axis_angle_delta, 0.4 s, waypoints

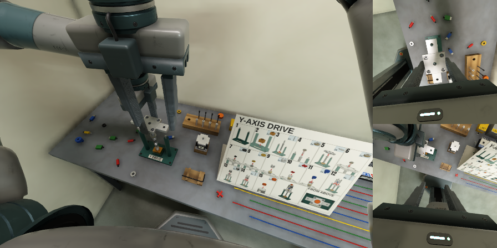R 304 104 1187, 0 0 -100, 0 -100 0, 60. L 436 197 1007, 0 0 -100, 99 -16 0, 66. Base. Head 9 50. Camera 131 14 1397, 63 10 -77, 15 -99 0

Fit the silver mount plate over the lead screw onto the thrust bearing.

right position: 0.0 0.0 0.0; rotation: 0.83 0.49 0.27 0.3
left position: 0.0 -0.1 -2.9; gripper: 5.6
base: 0.0 0.0 0.0
head: 0.0 -0.1
